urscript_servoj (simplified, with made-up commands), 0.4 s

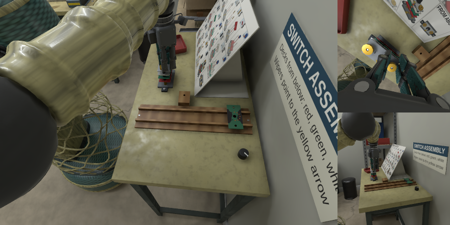R joints 118 35 76 122 -68 -82 -120, 564 -25 107, -1 -1 -100, 37 -93 1, 22. Torso joints 427. Camera 643 -550 521, -11 59 -80, 99 7 -8
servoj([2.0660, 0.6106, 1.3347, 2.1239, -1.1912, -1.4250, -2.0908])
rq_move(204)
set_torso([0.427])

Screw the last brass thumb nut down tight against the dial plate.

servoj([2.0970, 0.6129, 1.2984, 2.1241, -1.1762, -1.3983, -1.8590])
rq_move(222)
